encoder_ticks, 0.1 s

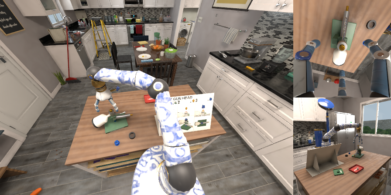R joints 2 57 80 74 -56 91 -102, 491 318 230, 0 0 -100, -99 16 0, 125, tips 0 -70 149, 61 35 149, -61 35 149. Torso joints 578. Base. Head -10 45. Camera 20 137 745, 70 -12 -71, -17 -98 0
2068,2696,2958,2885,1412,3082,889,125,0,-70,149,61,35,149,-61,35,149,578,0,0,2048,1935,2561

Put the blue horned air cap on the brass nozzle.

2068,2696,2958,2885,1412,3082,889,142,0,-81,146,70,41,147,-71,41,146,578,0,0,2048,1935,2561
